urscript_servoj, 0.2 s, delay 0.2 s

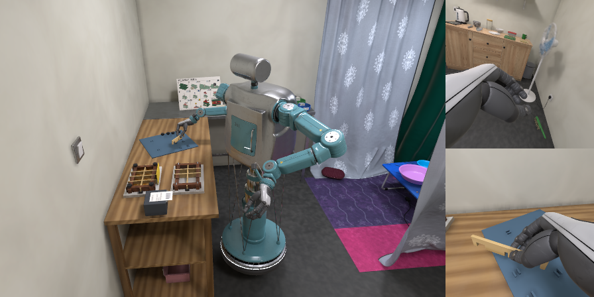R joints -50 15 57 111 74 -36 23, 183 -578 107, 58 27 -77, 43 -90 0, 1, tips 15 38 124, 22 54 125, 4 55 125. L joints 83 81 -109 122 0 -62 172, 505 423 221, 78 -25 -57, -31 -95 0, 13, tips 15 -33 124, 21 -61 125, 4 -61 125. Torso joints 369. Base. Camera 1194 1092 1020, -57 -68 -47, -76 65 -1
servoj([-0.8700, 0.2541, 1.0034, 1.9446, 1.2934, -0.6360, 0.4080]) # right
rq_move(252) # right
set_thumb([0.015, 0.038, 0.124]) # right
set_index([0.022, 0.054, 0.125]) # right
set_middle([0.004, 0.055, 0.125]) # right
servoj([1.4557, 1.4178, -1.9104, 2.1337, 0.0030, -1.0856, 3.0065]) # left
rq_move(220) # left
set_thumb([0.015, -0.033, 0.124]) # left
set_index([0.021, -0.061, 0.125]) # left
set_middle([0.004, -0.061, 0.125]) # left
set_torso([0.369])
set_base([0.000, 0.000, 0.0000])

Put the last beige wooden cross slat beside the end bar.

servoj([-0.8726, 0.3367, 0.9218, 1.9689, 1.4828, -0.7099, 0.1514]) # right
rq_move(255) # right
set_thumb([0.017, 0.051, 0.119]) # right
set_index([0.021, 0.045, 0.121]) # right
set_middle([0.004, 0.050, 0.123]) # right
rq_move(221) # left
set_middle([0.004, -0.060, 0.125]) # left
set_base([0.000, 0.000, 0.0003])
